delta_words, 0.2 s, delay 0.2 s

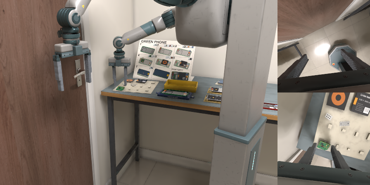R -119 490 1530, 0 100 0, 99 0 -14, 55. L -261 316 991, 0 100 0, 63 0 77, 128. Base. Camera 534, 0 34 94, 100 0 0

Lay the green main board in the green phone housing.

R up 1 near 3 tipaway 6 cw 5 tipright 1 L right 0
